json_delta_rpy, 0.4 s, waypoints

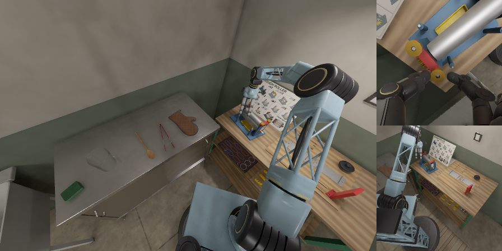R 903 15 1056, 1 -1 -100, -100 1 -1, 31, tips 0 -29 176, 30 124 157, 0 25 178, -30 125 157. Base. Head 17 52. Camera 26 248 1769, 59 17 -79, 29 -96 1

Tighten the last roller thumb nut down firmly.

{"arm": {"position": {"x": 1.9, "y": -0.1, "z": -2.9}, "rotation": {"roll": 0.2, "pitch": 0.3, "yaw": -4.1}, "grip": 0.07, "thumb": {"thumb_x": 0.0, "thumb_y": 4.4, "thumb_z": -0.4}, "index": {"index_x": 0.0, "index_y": -0.3, "index_z": 0.2}, "middle": {"middle_x": 0.0, "middle_y": -5.9, "middle_z": 0.0}, "ring": {"ring_x": 0.0, "ring_y": -0.5, "ring_z": 0.7}}, "head": {"pan": -0.1, "tilt": 0.0}}
